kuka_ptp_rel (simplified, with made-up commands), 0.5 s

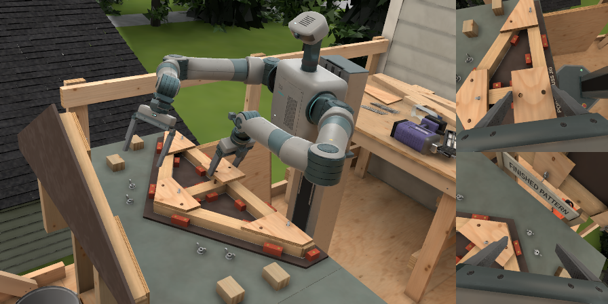R joints 92 12 -82 85 -107 82 28, 729 56 161, 38 17 -91, 67 -73 15, 128. L joints 99 53 -97 138 -89 62 7, 446 128 105, 9 -40 -91, -98 -21 0, 102. Torso joints 676. Base. Camera 1085 1395 977, -40 -77 -49, -91 41 9

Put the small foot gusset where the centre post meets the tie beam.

R: PTP_REL {A1 0.00, A2 0.03, A3 0.00, A4 0.06, A5 -0.01, A6 0.00, A7 0.03}
L: PTP_REL {A1 -1.31, A2 -0.96, A3 -0.41, A4 0.33, A5 -2.33, A6 -0.38, A7 1.62}
L: GRIP(91.4)
